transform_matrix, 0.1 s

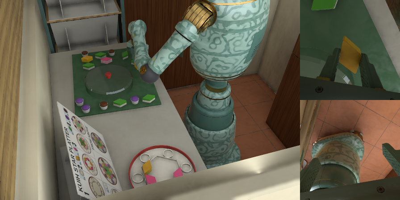R 294 -175 -8, 0 1 -100, 0 -100 -1, 110. L 392 206 86, 1 0 -100, -100 -4 -1, 35. Base. Camera -421 1286 1034, 42 -61 -67, -83 -56 0
right matrix: 1.000 -0.001 0.003 0.294 -0.001 -1.000 0.013 -0.175 0.003 -0.013 -1.000 -0.008; gripper: 0.110
left matrix: 0.042 -0.999 0.014 0.392 -0.999 -0.042 0.002 0.206 -0.001 -0.014 -1.000 0.086; gripper: 0.035
base: 0.000 0.000 0.000

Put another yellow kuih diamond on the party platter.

right matrix: 1.000 -0.001 0.004 0.294 -0.001 -1.000 0.012 -0.175 0.004 -0.012 -1.000 -0.007
left matrix: 0.163 -0.987 -0.006 0.356 -0.987 -0.163 0.000 0.243 0.000 0.006 -1.000 0.103; gripper: 0.032
